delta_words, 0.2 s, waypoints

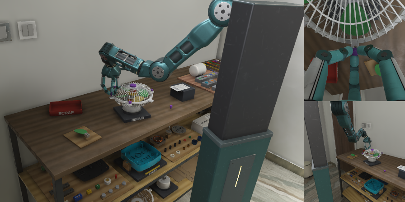R -170 554 1215, 0 100 0, -9 0 -100, 8, tips 0 -12 152, 12 7 152, -9 5 152. Base. Camera 1530, 3 44 90, 100 -7 0

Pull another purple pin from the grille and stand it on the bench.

R right 5 up 20 tipleft 1 close 8t500515492i482489489m517490489 B500500500
